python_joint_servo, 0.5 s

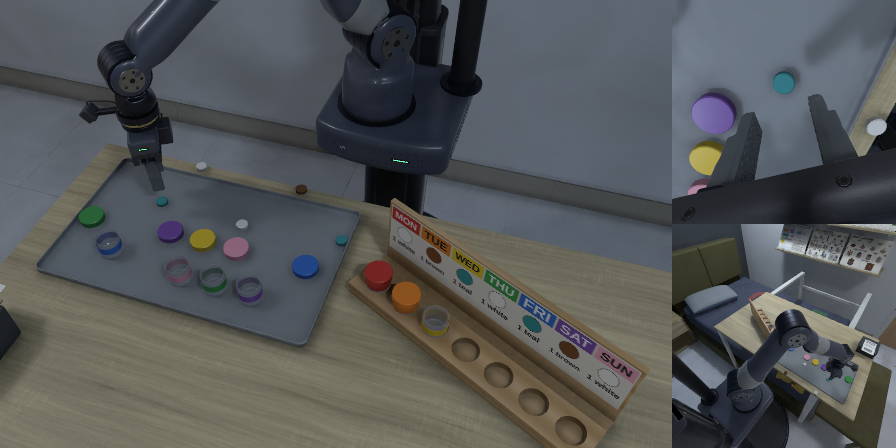R joints 40 41 83 1 56 -163, 429 -302 77, 1 1 -100, -84 -54 -1, 40. Torso joints 505. Base. Camera 1118 302 871, -63 -24 -74, -34 94 -1
arm.servo_j([0.692, 0.714, 1.457, 0.018, 0.971, -2.839])
arm.gripper.move(0.040)
torso.move(0.505)
base.move(0.000, 0.000, 0.000)

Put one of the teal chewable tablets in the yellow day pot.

arm.servo_j([0.700, 0.739, 1.459, 0.012, 0.936, -2.843])
